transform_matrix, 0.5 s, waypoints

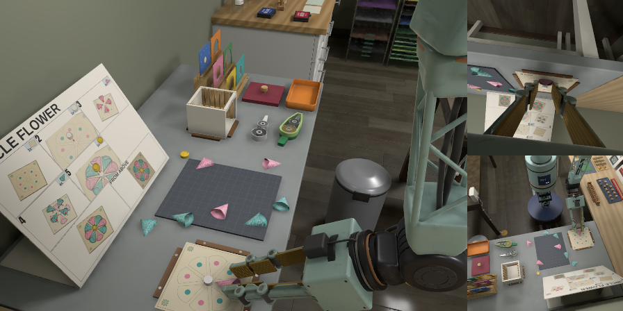R 757 154 34, 81 -1 -58, 2 100 0, 37. Camera 656 559 666, 22 -75 -62, -96 -28 1
matrix: -0.585 0.017 0.811 0.757 0.010 1.000 -0.013 0.154 -0.811 0.000 -0.585 0.034; gripper: 0.037

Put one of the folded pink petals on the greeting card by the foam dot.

matrix: -0.581 0.004 0.814 0.757 0.002 1.000 -0.003 0.154 -0.814 0.000 -0.581 0.031; gripper: 0.052
